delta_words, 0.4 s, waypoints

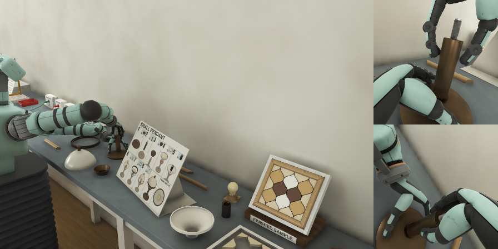R -383 740 1780, 1 100 0, 47 0 88, 30, tips 13 18 104, 18 60 106, 3 61 105. L -382 818 1780, 25 53 -81, -97 10 -23, 81, tips 15 8 102, 18 -89 104, 3 -90 105. Base. Camera 845, 0 35 94, 100 0 0

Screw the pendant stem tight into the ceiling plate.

R right 1 down 1 cw 1 close 6t500504500i500494500m500496500 L down 5 tipleft 1 close 10t495497500i500500500m496510502 B500500500
